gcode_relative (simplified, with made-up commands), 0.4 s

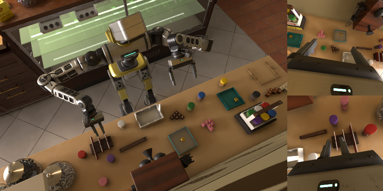R 455 -342 142, 67 0 -74, 1 -100 0, 28. L 443 189 347, 71 -4 -70, -6 -100 0, 110. Base. Camera 852 -161 1165, -45 13 -89, 39 92 -7

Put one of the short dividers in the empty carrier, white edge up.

T1 G91 G1 X2.7 Y-35.6 Z-48.5 A0.2 B1.1 C-0.5 S28.0
